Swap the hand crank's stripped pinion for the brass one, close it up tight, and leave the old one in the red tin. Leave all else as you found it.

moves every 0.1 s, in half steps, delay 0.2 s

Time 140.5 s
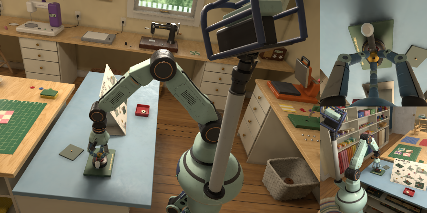C534 R453721464500600499429500571022t500481646i517509646m483510646e515597467

R500498500500616500500t500512495i484492492m515490492
R500500500502616499500t500513494i482491490m517489490
R502500499502614499500t500514494m518489490
R502498499500600500500
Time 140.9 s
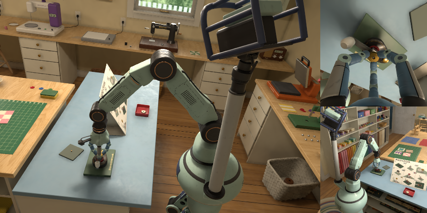C534 R453721464499600499505501600022t500481646i516509646m483509646e515597467

R500498500500582500500t500509496i486496494m511490494
R500500500500568500500t500510495i482498492m510486492
R500498500501560502500t500512494i479498491m512483491
R500498500503550500500t500513494i477498490m513481490
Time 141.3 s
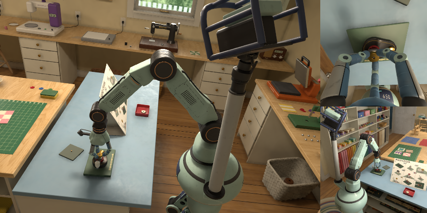C534 R453721464499600500568501573022t500481646i518505646m486514646e515597467

R500500500502540499500m512481490
R500498500500532500500t500514493i477499489m512480490
R500498500500526500500i476500489m511480490
hold
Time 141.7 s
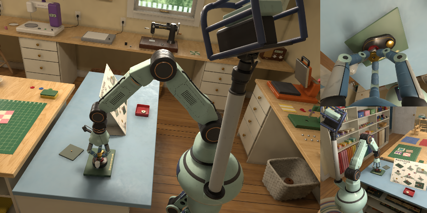C534 R453721464499600501589500546022t500481646i518505646m487513645e515597467

R500500500500506500500
Ri476501489m511479489
hold
Rt500510495i482497492m511486492
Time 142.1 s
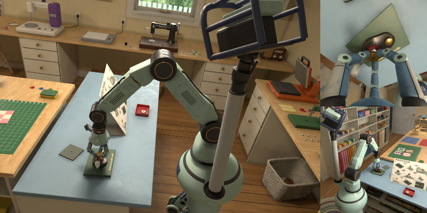C534 R453721464499600500592501538021t500481646i518506646m486512645e515597467

R500498500t500504499i494500498m503495498
R500496500500500500500t500499500i501500500m500501500
R500490500t500497500i503501500m497502500
R500480500t500495500i504502500m496502500
R500468500t500482500i514511500m483507500
R502458499498498501500t500472500i523517500m474512500
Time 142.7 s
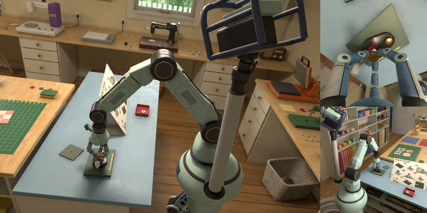C534 R453719464499600500592501539027t500479646i520507646m484514646e516596467

R501442492489486509500t500469500i527519500m470514500
R502430483480472516500m479510500
R504440476470460524500m488505500
R505458471465452530500i504503500
